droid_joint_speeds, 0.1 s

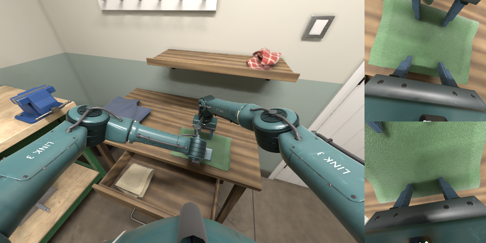R joints 81 -2 -115 29 -74 69 -135, 621 -81 791, 5 -2 -100, 25 97 -1, 66. L joints 80 7 -111 90 43 -61 88, 498 -54 796, 52 -14 -84, -26 -97 1, 66. Torso joints 375. Base. Head 3 40. Camera 114 4 1313, 76 4 -64, 5 -100 0

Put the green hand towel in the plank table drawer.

[-0.05, -0.04, 0.01, -0.13, 0.01, 0.00, -0.07, 0.40, 0.09, -0.08, -0.16, -0.07, 0.08, 0.12, 0.09, 0.40, -0.010, 0.000, 0.000, 0.00, 0.00, 0.00]
